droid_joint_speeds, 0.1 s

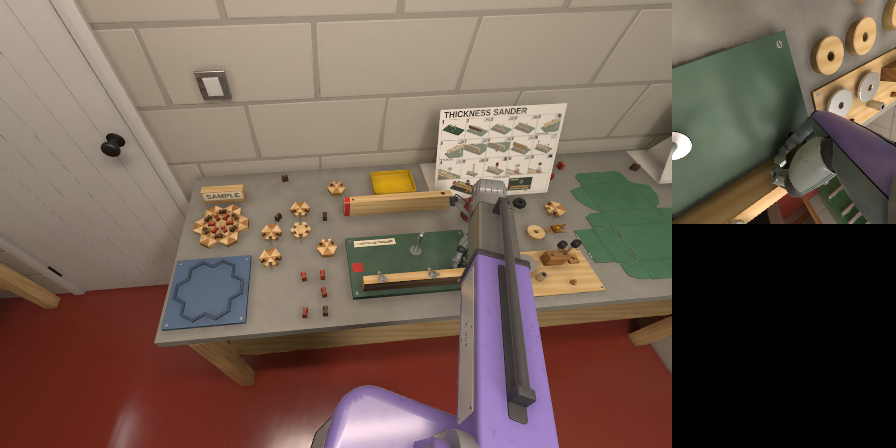R joints -1 80 145 -7 -105 44, 558 13 46, -75 32 -58, 29 -64 -72, 3, tips 15 32 122, 15 65 122, 6 36 87, -9 32 79, -18 32 70. Torso joints 697. Base. Camera 27 196 829, 57 20 -80, 33 -94 0

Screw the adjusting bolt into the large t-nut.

[-0.54, 0.02, -0.121, -1.23, 0.35, 0.93, 1.00, 0.000, 0.050, -0.010, 0.010, -0.047, -0.001, 0.007, -0.013, -0.034, 0.005, -0.005, -0.034, 0.007, -0.003, -0.027, 0.000, 0.000, 0.000, 0.00]
